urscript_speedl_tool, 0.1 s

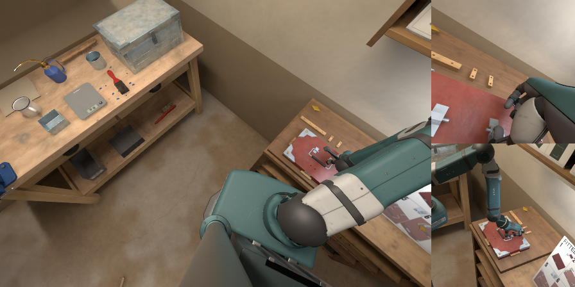R 603 849 244, 0 99 12, 92 -4 39, 22, tips 16 21 106, 17 72 107, 7 43 74. Camera 907, 0 93 36, 100 0 0

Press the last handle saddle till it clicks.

speedl(in_tool([-0.010, -0.005, 0.039, 0.00, 0.00, 0.00]), a=5)
rq_move(196)
set_thumb([0.000, 0.000, 0.000])
set_index([0.000, 0.000, 0.000])
set_middle([0.000, 0.000, 0.000])
